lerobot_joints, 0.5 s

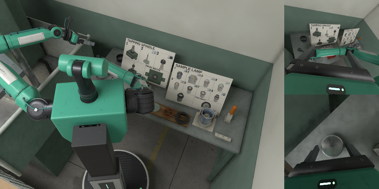R joints 50 2 -64 57 -145 66 22, 717 41 860, 33 14 -93, 46 -89 3, 88. L joints 127 45 -117 114 135 -28 173, 562 45 1346, 23 -78 -58, -85 -45 27, 110. Torso joints 791. Base. Camera -562 -188 2283, 59 -5 -81, -9 -100 -1
{"right_j1.pos": 50.2, "right_j2.pos": 2.3, "right_j3.pos": -63.5, "right_j4.pos": 57.0, "right_j5.pos": -144.6, "right_j6.pos": 66.3, "right_j7.pos": 21.8, "right_grip.pos": 80, "left_j1.pos": 126.6, "left_j2.pos": 44.5, "left_j3.pos": -116.9, "left_j4.pos": 113.7, "left_j5.pos": 134.7, "left_j6.pos": -28.3, "left_j7.pos": 173.1, "left_grip.pos": 100, "t1.pos": 790.6, "forward.pos": 0.0, "left.pos": 0.0, "turn_left.pos": 0.0}

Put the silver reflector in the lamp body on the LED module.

{"right_j1.pos": 49.9, "right_j2.pos": 2.4, "right_j3.pos": -63.1, "right_j4.pos": 57.1, "right_j5.pos": -145.0, "right_j6.pos": 66.4, "right_j7.pos": 21.6, "right_grip.pos": 80, "left_j1.pos": 126.6, "left_j2.pos": 44.6, "left_j3.pos": -116.9, "left_j4.pos": 113.6, "left_j5.pos": 134.7, "left_j6.pos": -28.3, "left_j7.pos": 173.0, "left_grip.pos": 100, "t1.pos": 790.5, "forward.pos": -0.1, "left.pos": 0.0, "turn_left.pos": 0.0}
